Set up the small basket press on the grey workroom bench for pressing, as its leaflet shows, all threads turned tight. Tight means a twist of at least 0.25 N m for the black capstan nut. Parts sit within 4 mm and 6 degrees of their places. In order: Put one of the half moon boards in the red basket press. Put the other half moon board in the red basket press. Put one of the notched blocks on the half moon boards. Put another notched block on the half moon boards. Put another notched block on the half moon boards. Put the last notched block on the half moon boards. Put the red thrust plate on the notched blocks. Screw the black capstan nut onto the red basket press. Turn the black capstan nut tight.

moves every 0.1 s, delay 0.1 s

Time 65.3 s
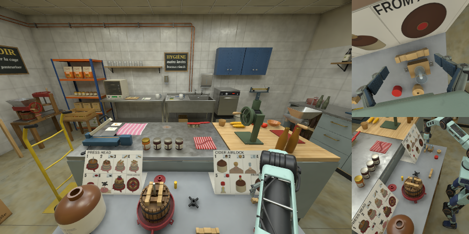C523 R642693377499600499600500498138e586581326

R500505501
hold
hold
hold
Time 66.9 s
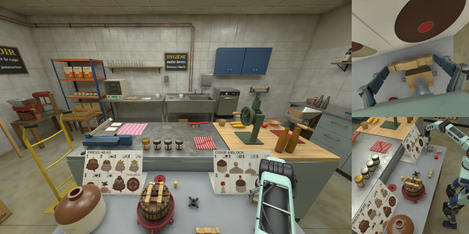C523 R644703379500600500600500499132e588589327

hold
hold
hold
R500499500
R498491501
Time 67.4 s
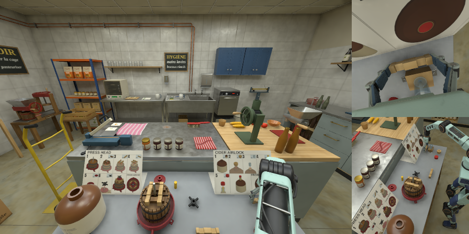C523 R644703379500600500600500499119e588589327

R494481504e490485503
R482474508
R471472510
R461472509
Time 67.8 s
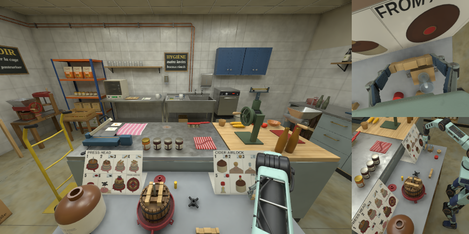C523 R638695381500600501600500499119e584583328

R455474507
R452476506
R452478504
R452479502
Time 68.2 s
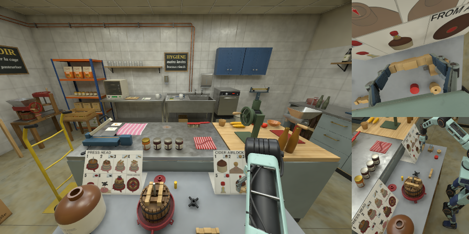C523 R619684384501600501600499499119e571567329

R450479502
R450480501499500500500
R449480500
R449480500
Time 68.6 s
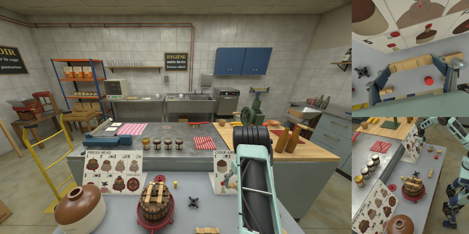C523 R597675385501600501600499499119e558555327

R450481500
R450482499
R449482499
R449482499e470486489
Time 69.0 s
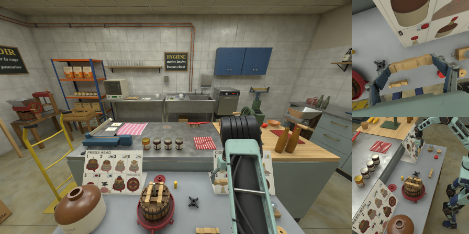C523 R575667385501600501600499499119e544545323

R449483499
R448483498
R449483498
R449484497
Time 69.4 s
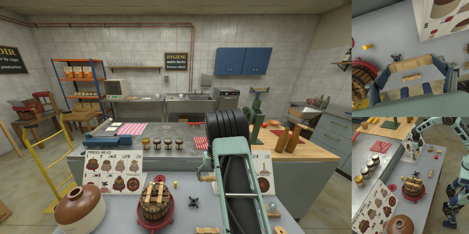C523 R552659385501600501600499499119e532539317

R449485498500501500500
R449486497
R449487497
R448487496
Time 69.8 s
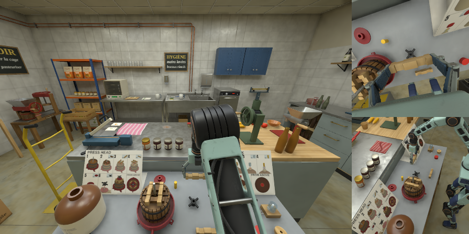C523 R529653384501600501600499498119e522535311

R448488496
R448490496
R448492495
R447495494
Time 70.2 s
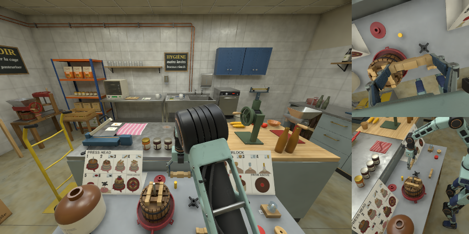C523 R506648383501600501600499498119e514533307

R447498492
R450503491e477507496
R453508491
R462512491
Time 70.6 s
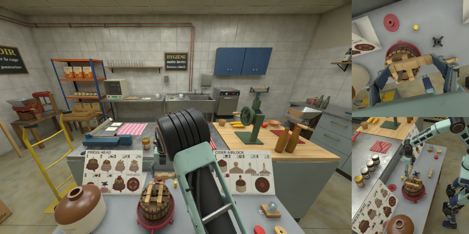C523 R484648379501600500600499498119e504535304

R472515492
R483515494
R491512497
R497507499
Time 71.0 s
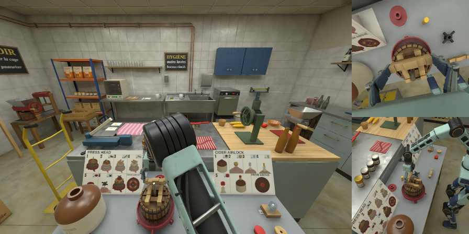C523 R473654376501600500600499498119e498539305

hold
hold
R500499500
hold
hold
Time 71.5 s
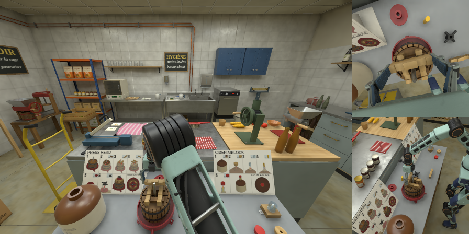C523 R472655376500600501600500498119e497539305

R500501499
R501502498500501500500
R501503497
R501502498
R500503499
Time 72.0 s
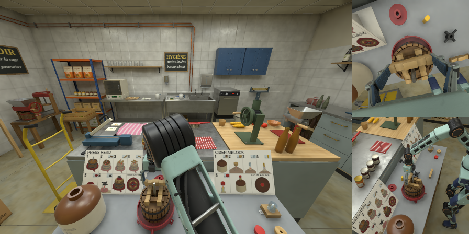C523 R472656375500600501600500497119e497539305

R500504499
R500505500
R500505500
R500505500
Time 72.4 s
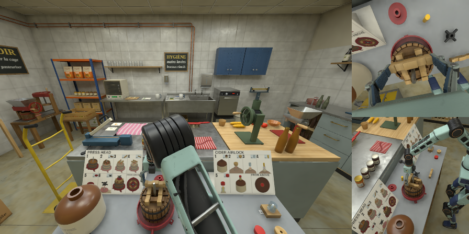C523 R472657375500600501600500497119e497539305

R500504500
R500504500
R500504500
R500504499
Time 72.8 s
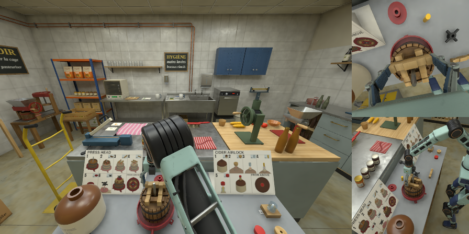C523 R472659375500600501600500497119e496540306

R500503500
R500502500
hold
hold
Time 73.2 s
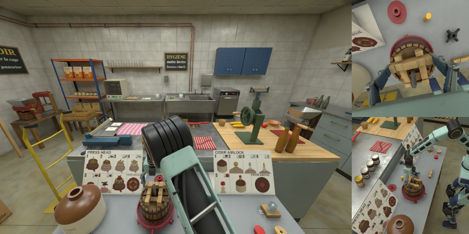C523 R472661375500600501600500497119e496541307

R500501500500500499514
hold
hold
R500500500500500500500
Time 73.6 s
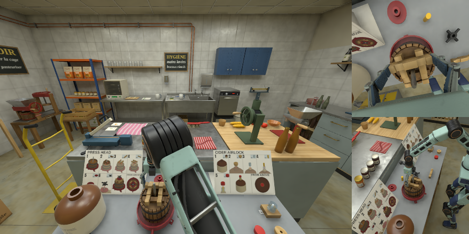C523 R473661375500600500600500497125e496541307

hold
hold
R500495500
R502486499
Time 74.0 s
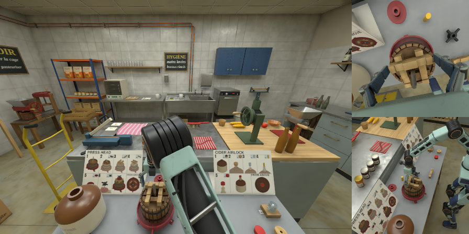C523 R473661375500600500600500497133e496541307

R506475495
R512467491
R520465486
R530469482
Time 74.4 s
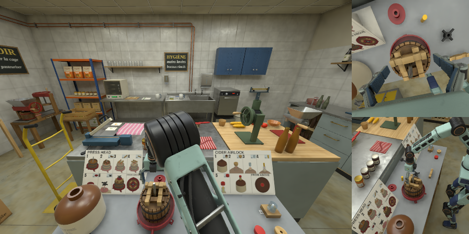C523 R475651373500600501600500497133e500535302

R538477480498500500503
R544489479496500500500
R545503481494500499500
R544513482494500499500
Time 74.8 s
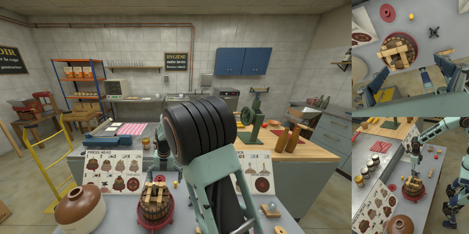C523 R491641364500600499600500497136e510526293

R542521482493500500500
R541527482493499500500
R538531483494499499500
R535533483494500499500e501510520
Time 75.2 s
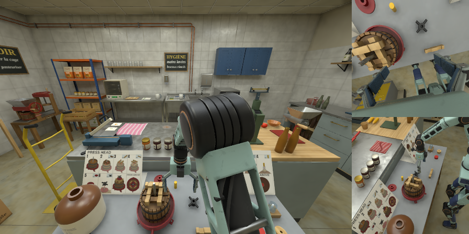C523 R509650356499599490600500498136e516526295

R533535484494500500500
R532536484494500500500
R531537484494500499500
R530538484495500499500
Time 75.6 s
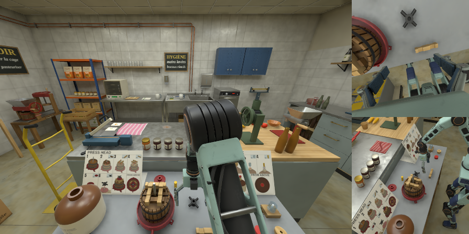C523 R524665349500598480600500498136e518531305

R528538484497500500500
R527537485
R524533487
R519529489
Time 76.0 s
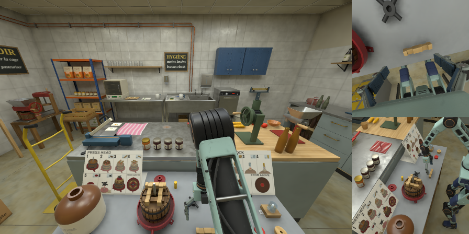C523 R537682342500597475600500498136e523539317

R513522493
R509516495
R504509497
R502504499
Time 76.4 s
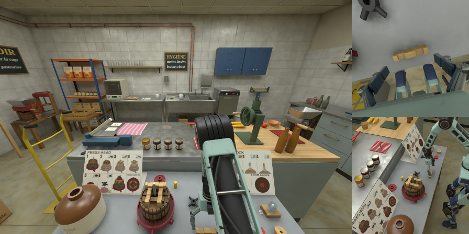C523 R543693338500597475600500498136e527545323

hold
hold
hold
R500506504
